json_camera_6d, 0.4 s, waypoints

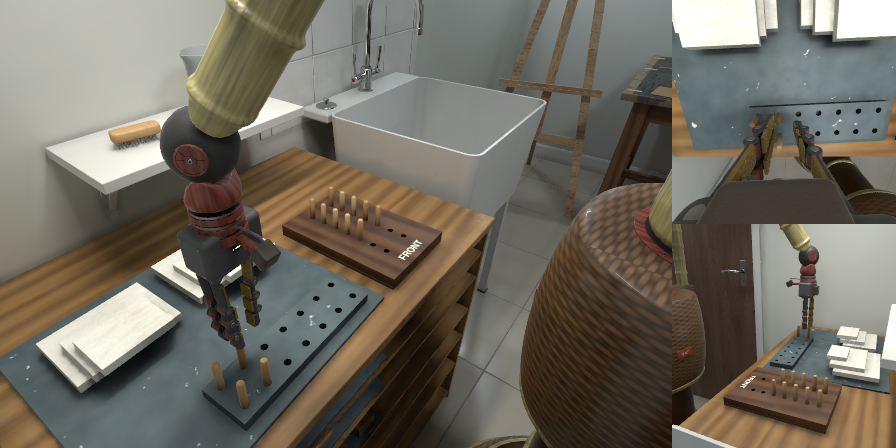R -137 142 604, 2 82 57, 59 -47 65, 30. Base. Camera 1310, -1 -83 -56
{"arm": {"position": [-0.137, 0.142, 0.604], "rotation": [-0.806, -0.326, 0.493, 0.591, -0.474, 0.653], "gripper": 0.030}, "base": [0.000, 0.000, 0.000]}

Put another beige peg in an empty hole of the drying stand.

{"arm": {"position": [-0.143, 0.152, 0.601], "rotation": [-0.806, -0.328, 0.493, 0.592, -0.464, 0.659], "gripper": 0.030}, "base": [0.000, 0.000, 0.000]}
